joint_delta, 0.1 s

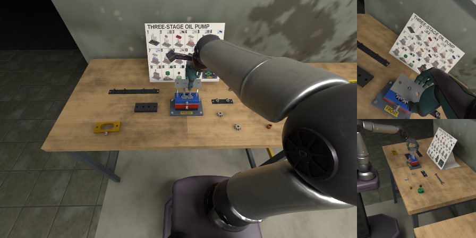R joints -40 2 -27 106 -1 36 11, 505 118 172, -2 8 -100, 100 7 -1, 48, tips 15 15 125, 21 78 126, 4 78 125, -13 78 121, -27 74 109. Torso joints 569. Camera 14 155 594, 57 1 -82, 2 -100 0

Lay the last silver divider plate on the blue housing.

R500499500499500501500485t501530493i500483497m501491498r500497500l500500500
